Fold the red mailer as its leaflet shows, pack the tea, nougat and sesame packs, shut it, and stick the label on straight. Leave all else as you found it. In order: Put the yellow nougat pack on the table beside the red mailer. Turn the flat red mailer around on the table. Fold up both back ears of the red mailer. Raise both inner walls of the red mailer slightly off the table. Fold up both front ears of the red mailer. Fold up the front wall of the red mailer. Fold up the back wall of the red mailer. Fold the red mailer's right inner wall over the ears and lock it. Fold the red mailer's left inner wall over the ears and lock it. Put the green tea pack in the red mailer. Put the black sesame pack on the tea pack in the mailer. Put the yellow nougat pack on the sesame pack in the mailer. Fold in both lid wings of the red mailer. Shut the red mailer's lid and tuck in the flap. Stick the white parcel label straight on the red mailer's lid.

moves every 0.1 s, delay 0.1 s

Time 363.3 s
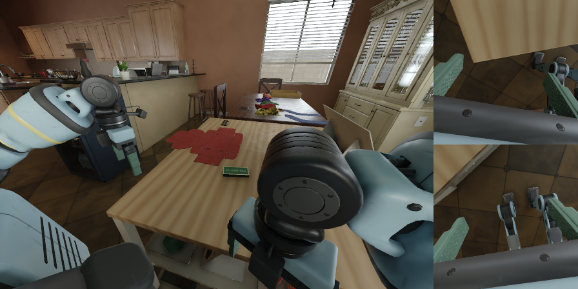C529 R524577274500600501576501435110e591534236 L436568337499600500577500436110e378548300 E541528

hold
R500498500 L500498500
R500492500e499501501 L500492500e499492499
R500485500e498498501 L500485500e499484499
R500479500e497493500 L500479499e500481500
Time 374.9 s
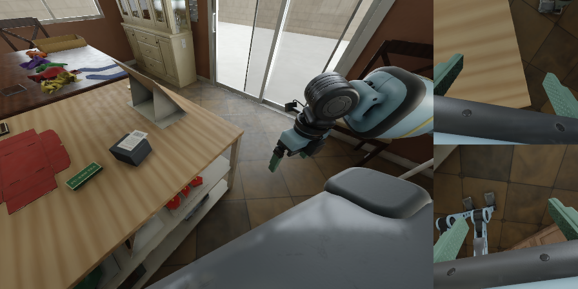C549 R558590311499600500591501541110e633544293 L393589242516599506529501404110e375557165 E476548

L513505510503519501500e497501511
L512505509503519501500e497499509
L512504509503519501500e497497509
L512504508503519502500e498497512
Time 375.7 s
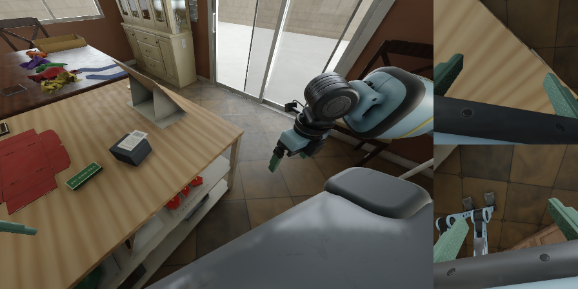C549 R558591311499600500591501541110e633544293 L402593249514599505475508404110e373556174 E476548

L508502505502517502500e498493509
L508503504501517503500e498494510
L507503503501516503500e498494508
L506501503501515502500e498492507
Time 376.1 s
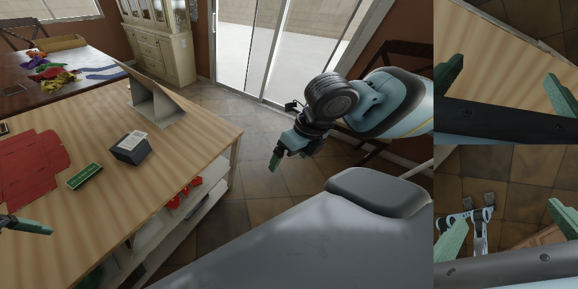C549 R558591311499600500591501541110e633544293 L406594251511599504448509415110e371553179 E476548

L505501502501514502500e499492507
L504501501501513503500e499493505
L503502501500512503500e498493504
L503502501500512502500
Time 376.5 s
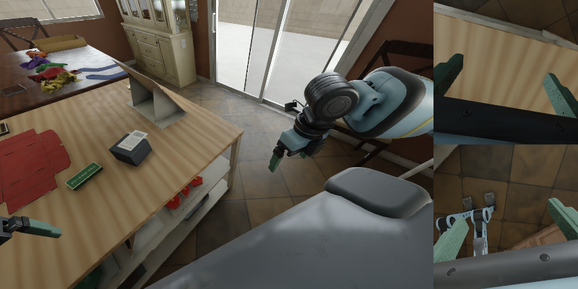C549 R558591311499600500591501541110e633544293 L408594252507600503432507427110e371550181 E476548

L503501501500511502500e499493505
L502501500500510502500
L502501500500510502500e499492502
L502502499500509502500
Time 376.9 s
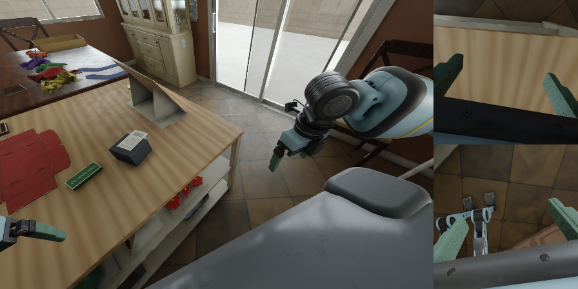C549 R558591311499600500591501541110e633544293 L409595252505600501420505440110e370547183 E476548

L501500500500508502500e500493504
L500501499499507502500
L500500499500506502500e500494502
L500501499500506501500
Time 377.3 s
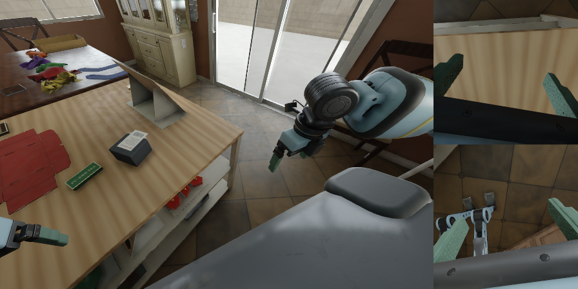C549 R558591311499600500591501541110e633544293 L409595251502600501414502449110e370545184 E476548

L500500500500505501500
L500501500499504501500e499496501
L500500500500503501500
L500500500500502500500
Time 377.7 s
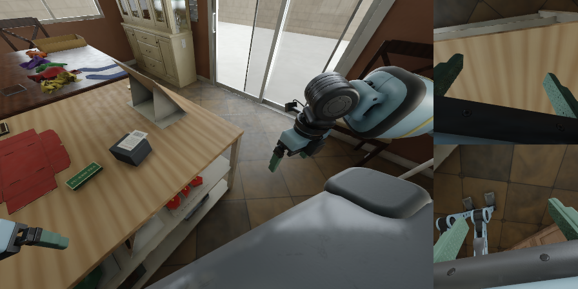C549 R558591311499600500591501541110e633544293 L409595251500600500411500454110e370544184 E476548

L500500499500501500500
hold
hold
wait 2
B500498501
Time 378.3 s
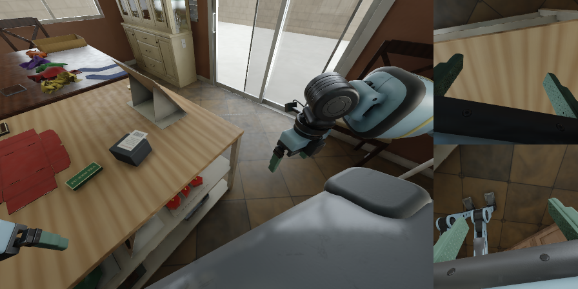C549 R558591311499600500591501541110e633544293 L409595251500600500411500455110e370544184 E476548

B500496502
B501495503
B501493504
B501492505
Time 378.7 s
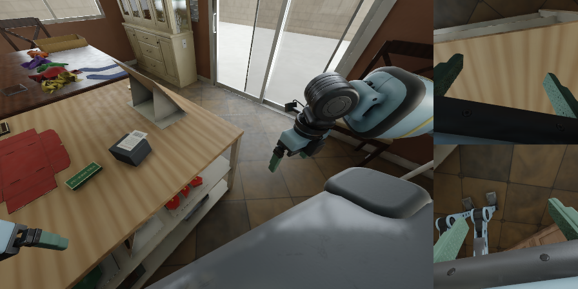C549 R558591311499600500591501541110e633544293 L409595251500600500411500455110e370544184 E476548

B501490506
B501489507
B501487507
B501486508
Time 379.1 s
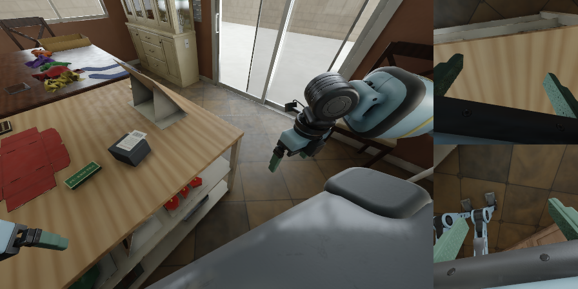C549 R558591311499600500591501541110e633544292 L409595251500600500411500455110e370544184 E476548

B502484509
B502482510
B502481511
B502480512
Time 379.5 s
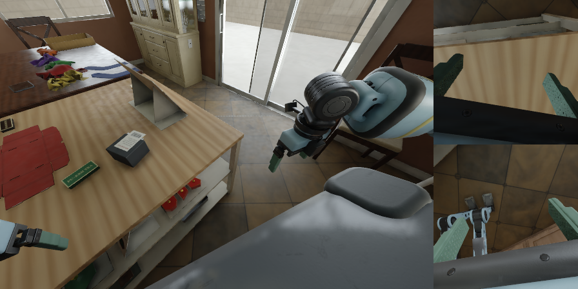C549 R558591311499600500591501541110e633544293 L409595251500600500411500455110e370544184 E476548

B502479513
B502477513
B503476514
B503475515
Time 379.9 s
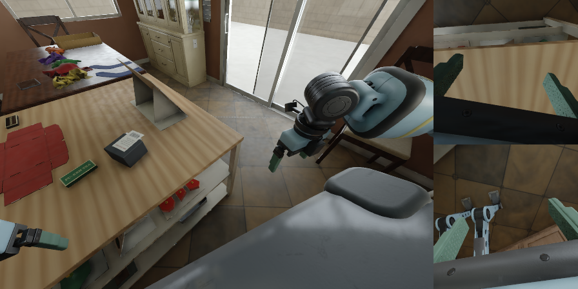C549 R558591311499600500591501541110e633544292 L409595251500600500411500455110e369544184 E476548

B503474515
B503472516
B503471517
B503470518
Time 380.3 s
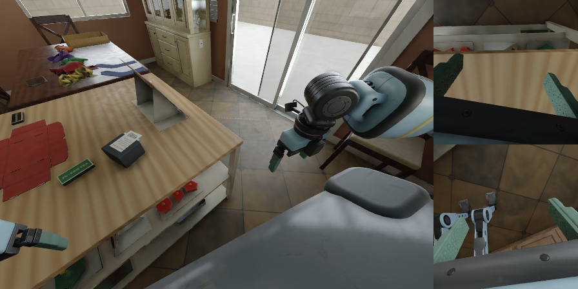C549 R558590311499600500591501541110e633544292 L409595251500600500411500455110e369544185 E476548

B504469518
B504467518
B504466519
B504466520
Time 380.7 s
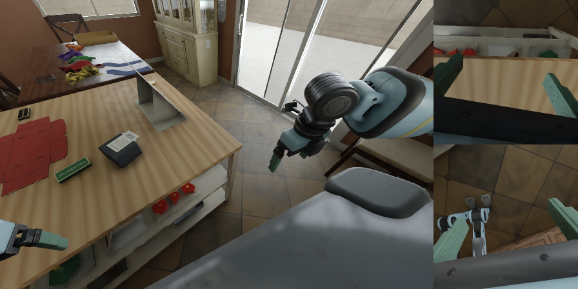C549 R558591311499600500591501541110e632544291 L409595251500600500411500455110e369544184 E476548

B504465521
B504465521
B504464521
B504463521
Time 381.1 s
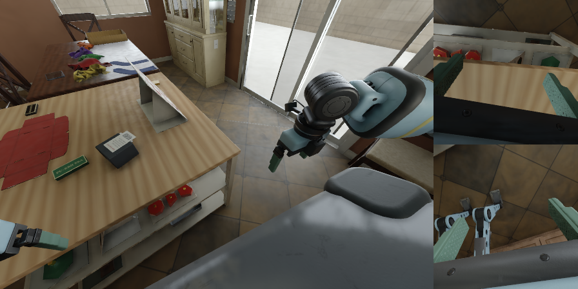C549 R558591311499600500591501541110e633544293 L409595251500600500411500455110e370544184 E476548

B504462522
B505461522
B505461523
B505460523
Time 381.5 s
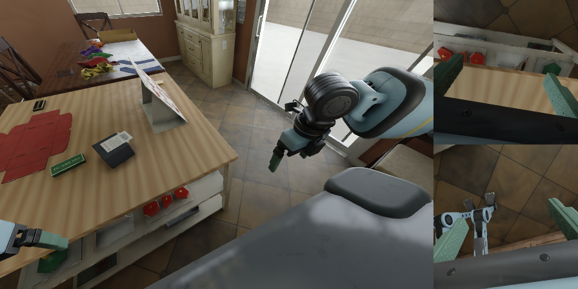C549 R558591311499600500591501541110e633544293 L409595251500600500411500455110e370544184 E476548

B504460523
B504460524
B505460524
B505459524
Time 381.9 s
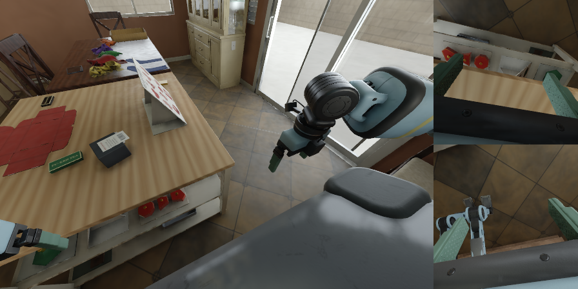C549 R558591311499600500591501541110e632544291 L409595251500600500411500455110e368544185 E476548

B505459523
B505459523
B505459524
B505459524
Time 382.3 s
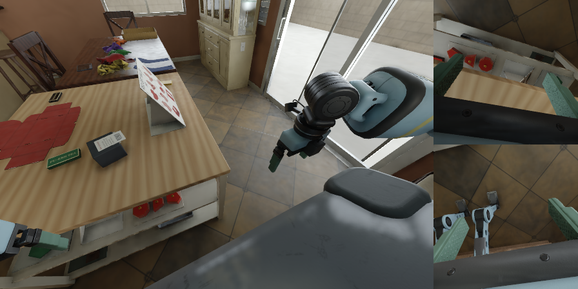C549 R558591311499600500591501541110e632544291 L409595251500600500411500455110e368544185 E476548

B505459524
B504459524
B504460524
B505460524
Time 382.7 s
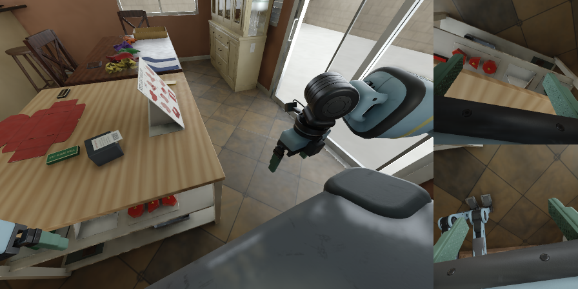C549 R558591311499600500591501541110e633544293 L409595251500600500411500455110e370544184 E476548

B505460523
B505460523
B505460523
B504461523
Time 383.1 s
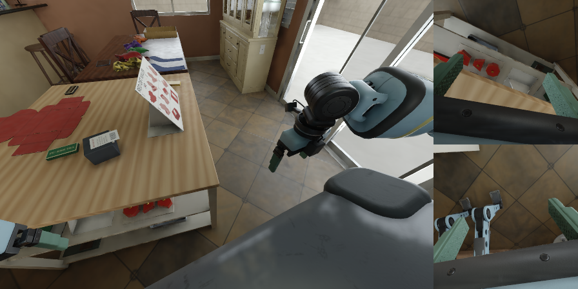C549 R558591311499600500591501541110e632544291 L409595251500600500411500455110e368544184 E476548

B504462522
B504462522
B504463522
B504464521
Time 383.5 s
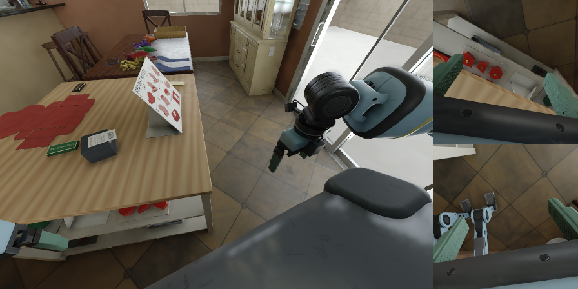C549 R558591311499600500591501541110e633544293 L409595251500600500411500455110e370544184 E476548

B505464520
B504466520
B504466520
B504467519
